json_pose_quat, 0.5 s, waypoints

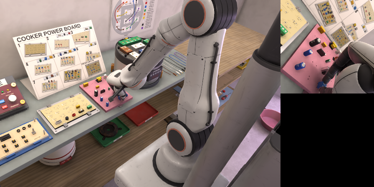R 511 -122 29, 3 -37 -93, 100 -5 6, 0, tips 21 50 176, 23 81 178, 10 62 92, -14 58 82, -31 58 74. Base. Camera -111 488 780, 49 -60 -64, -69 -71 15
{"arm": {"position": [0.511, -0.122, 0.029], "rotation": [0.149, 0.714, 0.673, -0.117], "gripper": 0.000, "thumb": [0.021, 0.050, 0.176], "index": [0.023, 0.081, 0.178], "middle": [0.010, 0.062, 0.092], "ring": [-0.014, 0.058, 0.082], "little": [-0.031, 0.058, 0.074]}, "base": [0.000, 0.000, 0.000]}

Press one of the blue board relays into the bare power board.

{"arm": {"position": [0.512, -0.118, 0.069], "rotation": [0.146, 0.737, 0.649, -0.121], "thumb": [0.023, 0.065, 0.172], "index": [0.025, 0.066, 0.173], "middle": [0.010, 0.064, 0.089], "ring": [-0.015, 0.060, 0.080], "little": [-0.030, 0.059, 0.072]}}
